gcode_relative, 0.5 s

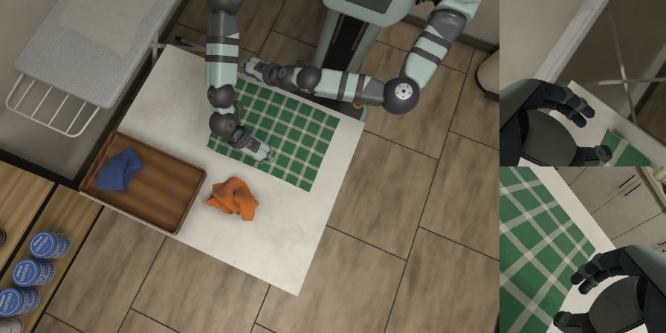R 574 -101 75, -1 0 -100, 0 100 0, 31, tips 13 18 104, 20 61 105, 5 61 105, -8 34 56. L 334 -226 75, -7 -24 -97, 24 94 -25, 31, tips 13 -18 104, 20 -61 105, 5 -61 105, -8 -34 56. Base. Camera 867 10 1065, -24 -12 -96, -41 91 -1

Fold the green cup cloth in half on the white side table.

T1 G91 G1 X0.0 Y0.0 Z0.0 A0.0 B0.0 C0.0 S30.5
T2 G91 G1 X8.4 Y95.9 Z2.8 A11.1 B-2.5 C11.0 S31.0
